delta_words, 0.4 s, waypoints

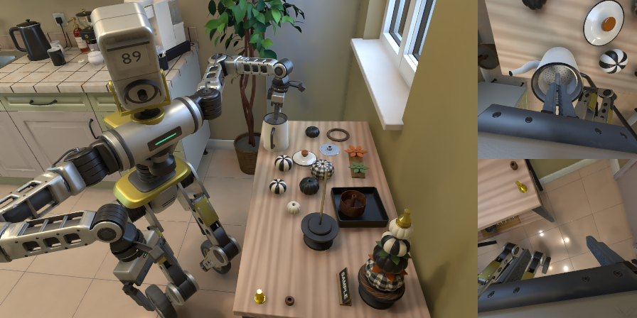R -237 667 392, 29 95 -8, -27 0 -96, 108. L 102 678 1128, -12 99 3, -23 0 -97, 6. Base. Camera 831, -5 62 78, 100 8 0

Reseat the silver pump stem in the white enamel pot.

R right 0 cw 1 L down 2 away 1 tipaway 0 close 1
